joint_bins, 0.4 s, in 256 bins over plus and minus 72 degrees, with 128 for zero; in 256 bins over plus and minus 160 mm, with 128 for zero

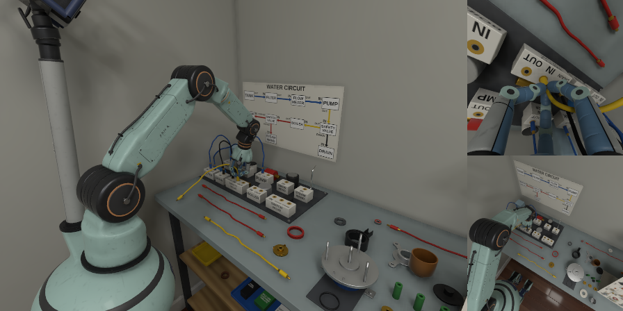R joints -9 40 84 18 50 -98, 542 156 81, -4 26 -97, -9 96 26, 3, tips 0 -7 143, 10 7 146, -7 6 145. Torso joints 275. Base. Camera -154 -593 590, 62 69 -38, 73 -68 -5

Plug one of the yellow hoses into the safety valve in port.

128 128 128 128 128 128 0 128 117 135 142 135 139 115 136 139 128 128 128 128
